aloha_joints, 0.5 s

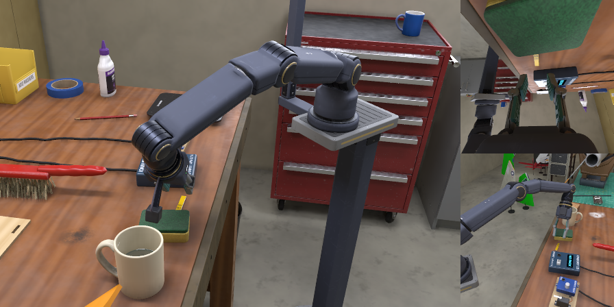R joints -17 68 -15 40 -9 104 -37, 595 29 68, -44 -44 -78, 70 -71 0, 36. Camera 995 722 604, -53 -69 -50, -80 59 3
[-0.303, 1.187, -0.260, 0.700, -0.154, 1.822, -0.640, 0.38]

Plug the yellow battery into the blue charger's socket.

[-0.304, 1.210, -0.253, 0.772, -0.150, 1.730, -0.615, 0.38]
